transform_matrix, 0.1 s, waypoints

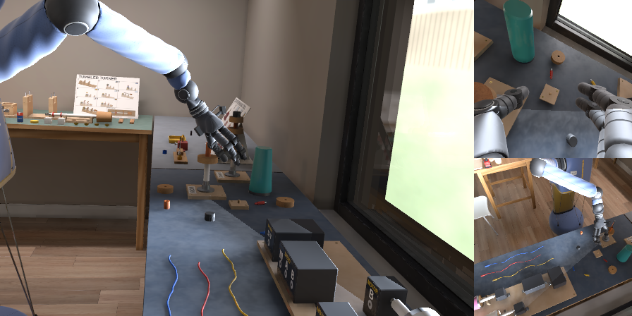R 934 -179 168, 60 1 -80, 32 -92 22, 90, tips 0 -57 177, 15 56 178, -15 55 178. Base. Camera 685 -1747 529, 17 96 -22, 99 -15 7
matrix: 0.733 0.316 0.602 0.934 0.387 -0.922 0.012 -0.179 0.559 0.225 -0.798 0.168; gripper: 0.090; thumb: 0.000 -0.057 0.177; index: 0.015 0.056 0.178; middle: -0.015 0.055 0.178
base: 0.000 0.000 0.000

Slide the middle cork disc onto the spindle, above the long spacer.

matrix: 0.699 0.365 0.615 1.002 0.403 -0.912 0.083 -0.176 0.591 0.190 -0.784 0.136; thumb: 0.000 -0.057 0.176; index: 0.015 0.055 0.178; middle: -0.015 0.056 0.178
base: 0.000 0.000 0.001
